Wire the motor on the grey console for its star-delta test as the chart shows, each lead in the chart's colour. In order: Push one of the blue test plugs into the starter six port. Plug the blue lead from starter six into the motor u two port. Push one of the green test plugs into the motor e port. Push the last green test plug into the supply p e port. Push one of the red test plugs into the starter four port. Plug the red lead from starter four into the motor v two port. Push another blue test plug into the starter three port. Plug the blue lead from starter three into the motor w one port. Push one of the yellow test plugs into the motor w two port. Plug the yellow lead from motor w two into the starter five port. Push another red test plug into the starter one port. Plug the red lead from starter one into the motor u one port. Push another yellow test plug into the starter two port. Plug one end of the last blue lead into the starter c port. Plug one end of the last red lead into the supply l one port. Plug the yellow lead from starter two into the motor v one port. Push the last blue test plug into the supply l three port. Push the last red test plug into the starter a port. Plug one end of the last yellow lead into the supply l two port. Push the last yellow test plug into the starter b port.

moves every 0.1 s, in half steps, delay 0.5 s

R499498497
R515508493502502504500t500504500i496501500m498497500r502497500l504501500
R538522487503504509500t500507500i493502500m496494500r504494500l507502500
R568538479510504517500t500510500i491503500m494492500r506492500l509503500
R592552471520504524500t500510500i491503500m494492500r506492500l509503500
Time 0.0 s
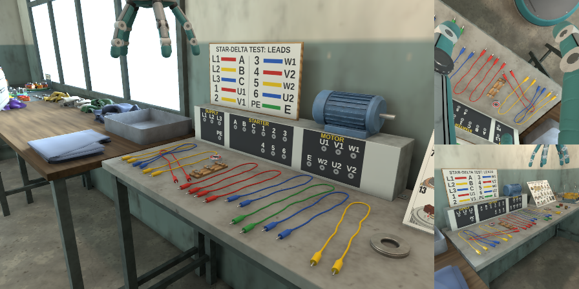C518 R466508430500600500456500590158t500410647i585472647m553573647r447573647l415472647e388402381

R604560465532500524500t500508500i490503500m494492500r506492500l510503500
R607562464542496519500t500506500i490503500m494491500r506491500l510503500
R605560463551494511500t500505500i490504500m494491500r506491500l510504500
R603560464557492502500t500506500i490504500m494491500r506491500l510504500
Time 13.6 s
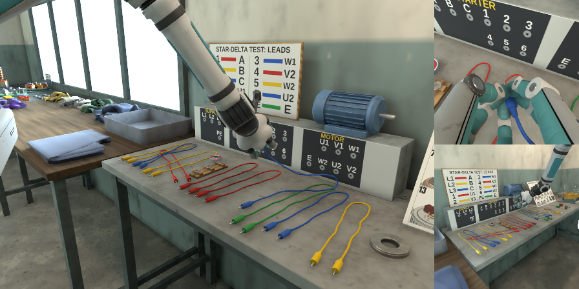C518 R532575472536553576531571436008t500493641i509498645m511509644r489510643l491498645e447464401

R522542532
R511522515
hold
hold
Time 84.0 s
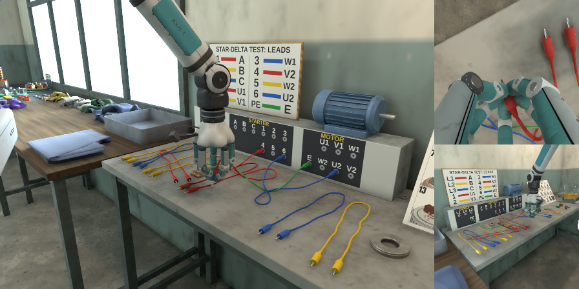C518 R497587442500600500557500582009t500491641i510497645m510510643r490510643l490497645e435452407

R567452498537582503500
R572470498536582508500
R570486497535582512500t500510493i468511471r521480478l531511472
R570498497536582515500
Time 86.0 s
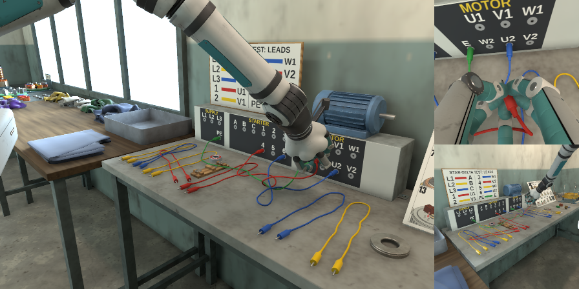C518 R566578445549567556486569429009t500491641i510498645m510510643r490510643l490498645e456474392

Rm478480477
Rl532511471
R497498501r522480477
R499498502
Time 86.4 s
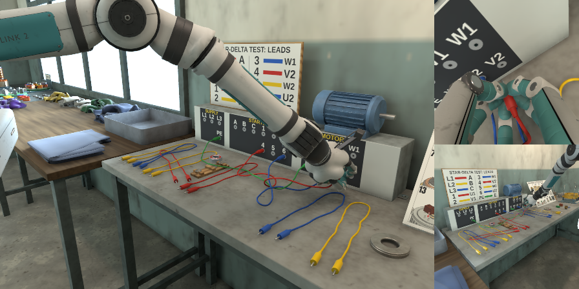C518 R583591449559558556458581460009t500491641i510498645m510510643r490510643l490498645e463496394

R501498503l531511472
R503496507
R504496508t500507496l531511471
R504496508l532511471
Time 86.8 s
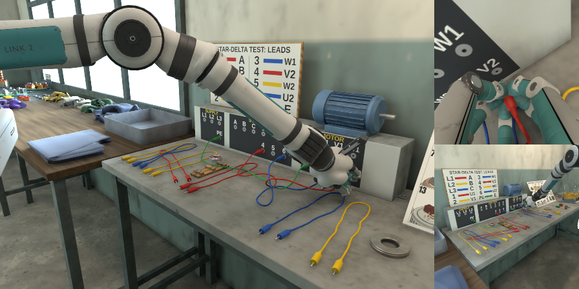C518 R585594450560557556459582460009t500491641i510498645m510510643r490510643l490498645e464502395

R505496506
R505498506
R505498506m477480477l531511472
R505496506
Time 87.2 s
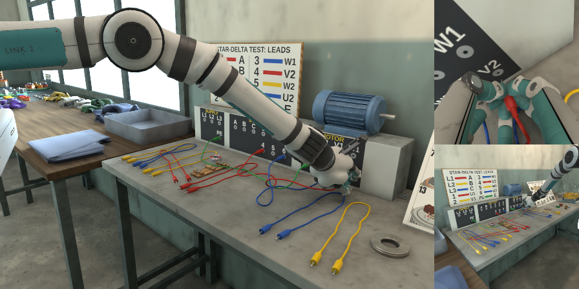C518 R586594451560557556459582460009t500491641i510498645m510510643r490510643l490498645e464503395

R505498506i468511470l532511471
R505498506r523480477
R507498507l531511472
R506498509
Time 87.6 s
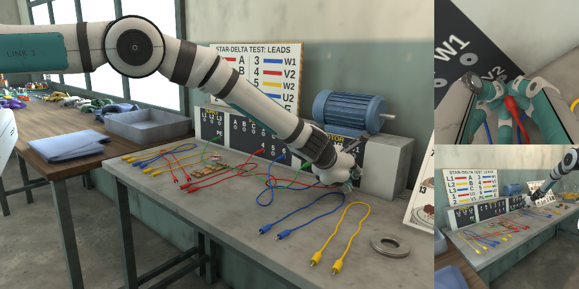C518 R587593453560558556459582460009t500491642i510498645m510510643r490510643l490498645e464506396

R506498509
R508498510t500506496m477480476
R509496511
R511498512t500513491i469508475m482478480r518478479l530507475
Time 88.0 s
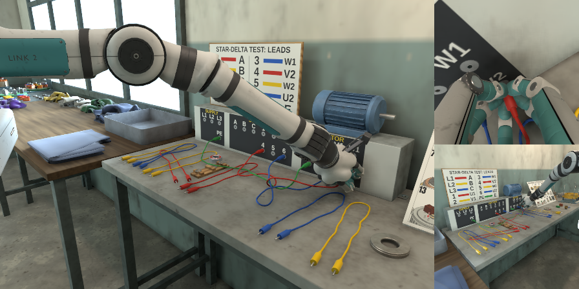C518 R589593454560558556459582460009t500491641i510498645m510510643r490510643l490498645e464509397

R513498516t500512491m482478479
R500500500500500500500
R497500501i470507475r519477478
Rl530508475
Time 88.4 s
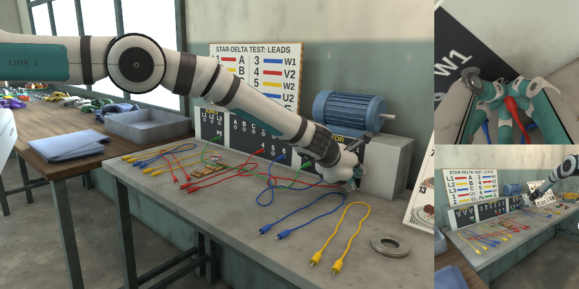C518 R590593455560558556459582460009t500491641i510498645m510511643r490511643l489498644e464513397

Rl530507475
hold
hold
hold
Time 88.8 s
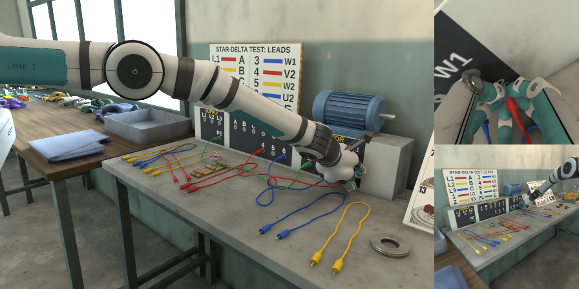C518 R590593455559558556458581459009t500492640i510499644m510510643r489511644l489499644e464514397

hold
R496498502
R494498498t500506496i475506482m486484486r515483485l525505483
R492498497t500501499i482504488m490490491r511489491l517504489
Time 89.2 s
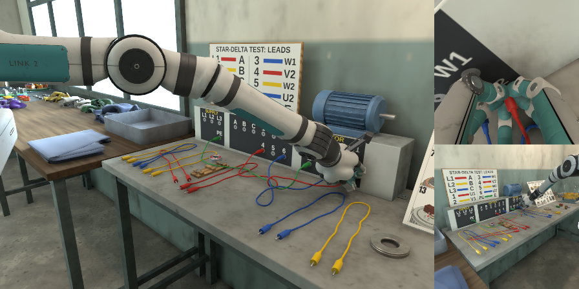C518 R590593455559558556459581459009t500492640i510499644m510510643r489510644l489499644e464513397

R492498497t500499501i486503492m493494495r508493495l513503493
R490498493t500497502i490503494m495497497r506496497l510503495
R487498491t500496502i492502495m496499498r505498498l507502496
R485500487502498501500t500496502i493502496m497500499r504500499l506502497
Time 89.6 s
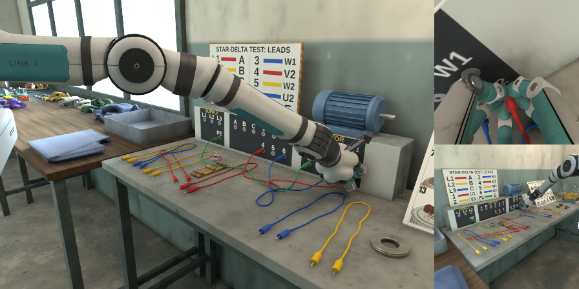C518 R590593455559558556459582459009t500492640i510499644m510510643r490510644l489498644e464512397

R483500486t500496502i494502497m497501499r503500499l505502497
Ri495502497m498501500r502501499l503502498
Rt500497501m498501500r502501499l503501498
R493500495t500498501i496502498r502501500l502501499
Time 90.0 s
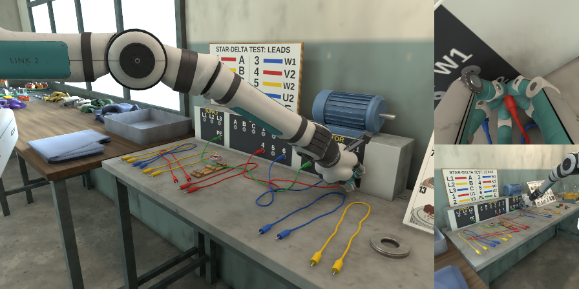C518 R590593455559558556459582460012t500489642i511497646m511511644r489511645l489497646e464510397

Rt500498501i497502498m499501500r501501500
Rl501501499
hold
R498498499t500501500i494503497m498498499r502498499l504502498
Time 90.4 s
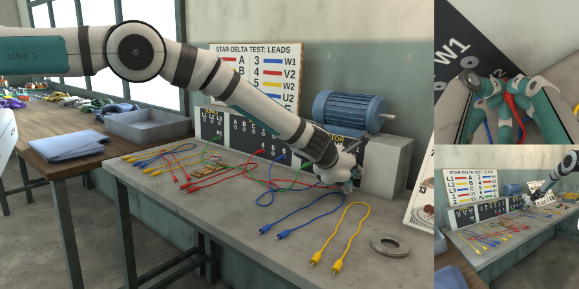C518 R588593454559557557459582460016t500485644i512495646m511513645r489512645l489496646e464507396

Rt500513493i479508486m489485489r511485489l519507487
Rt500525482i464513467m479472472r521472472l535512468
R501496503t500532472i456515446m474465454r526465453l543515448
R504496505t500527476m475467456r526466455
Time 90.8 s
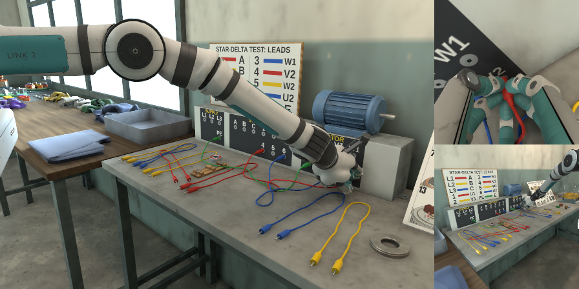C518 R587593453559558557459582460019t500483645i512495646m510514645r490513645l489496646e464507396

R506498509t500525478
R509498511t500524478m475468458r525467457
R511498515i457514448r525467458
R515498517l542513450
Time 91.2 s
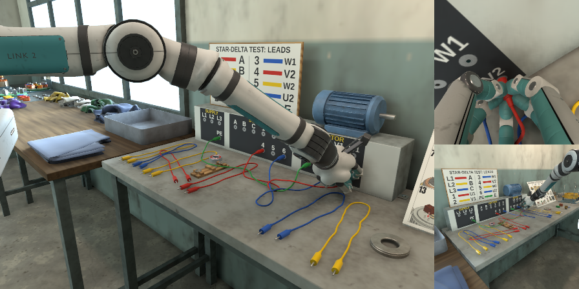C518 R588594453559558557459582460008t500490641i510496645m508510643r492511643l490496645e464507396

R518498520
R520498524
R501500503
hold
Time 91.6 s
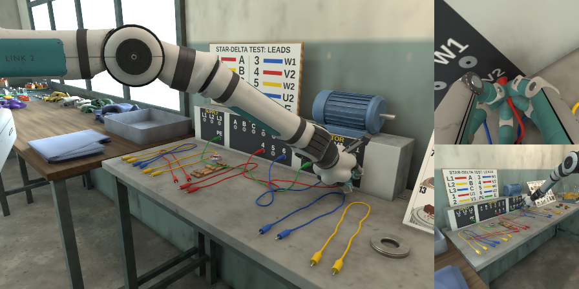C518 R588593453558558557458581460006t500492640i509497645m508510642r492510642l491497644e464509396

hold
R503500507500500500500
hold
hold
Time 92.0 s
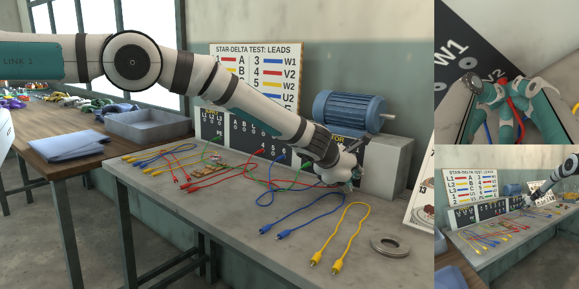C518 R588593453558558557458581459006t500493639i509497645m508510642r492510642l491497644e464512396

R498498503t500521483i460513455m477470464r523469463l539513456
R494498501t500508495i476508479m486482484r514482484l524508480
R493498500t500492504i501500497m499501500r501501500l498499498
R491498499t500485507i512497502m505509504r495509504l488496502
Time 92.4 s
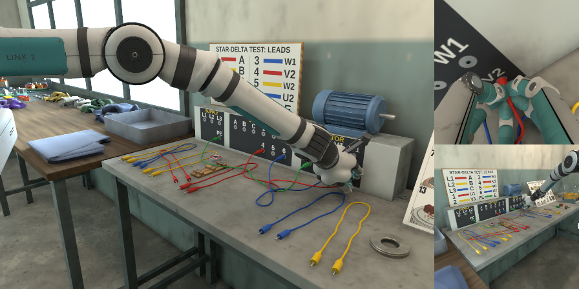C518 R588593453558558557459582460005t500493639i509497645m508510642r492509642l491497644e465508396

R479494485t500484507i513497502m505510505r494510505l487496503
R462486467498498499500t500491504i513497503m505510504r494510504
R447462447488486492500i505499501m502504502r498504502l496499501
R435442436473470486500t500501500i501500500m501500500r500501500
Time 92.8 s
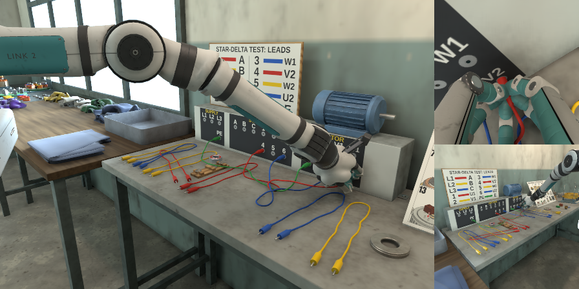C518 R588593453559558557459582460006t500492640i510496645m508509642r492509642l490497644e464507396

R438428438458450473500i498501500m499499500r501499500
R450426449446432463500
R458434455441424459500
R462442460441420459500
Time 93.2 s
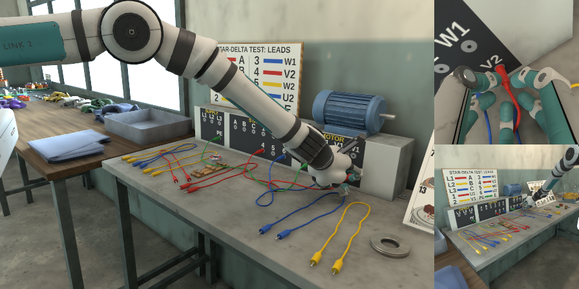C518 R582592448558558557460581458031t500477647i523492647m514519647r486519647l478493647e464500394

R462454457441418462500
R458466455442416465500
R455478452441414469500
R455486450443414473500
